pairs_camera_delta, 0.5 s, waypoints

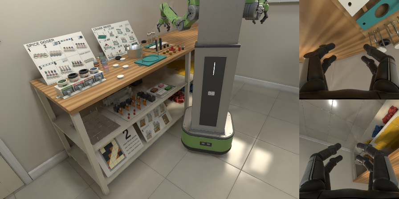R 967 -697 1524, 16 68 71, -95 -9 30, 38, tips 19 -27 147, 18 27 146, -18 27 147, -18 -26 147. L 142 -727 1769, 5 39 92, -99 11 0, 70, tips 18 43 147, 18 -43 147, -18 -43 147, -18 43 147. Base. Camera 1333, -9 -84 -53

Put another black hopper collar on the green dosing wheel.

R: position x=+4 y=+35 z=+22 rotation rx=+0.0 ry=-0.1 rz=+0.0 grip=+1 thumb thumb_x=+0 thumb_y=+0 thumb_z=+0 index index_x=+0 index_y=+0 index_z=+0 middle middle_x=+0 middle_y=+0 middle_z=+0 ring ring_x=+0 ring_y=+0 ring_z=+0 | L: position x=+4 y=+35 z=+22 rotation rx=+0.0 ry=+0.0 rz=+0.0 grip=+1 thumb thumb_x=+0 thumb_y=+0 thumb_z=+0 index index_x=+0 index_y=+0 index_z=+0 middle middle_x=+0 middle_y=+0 middle_z=+0 ring ring_x=+0 ring_y=+0 ring_z=+0 | base forward=+0 left=+0 turn_left=+0.0
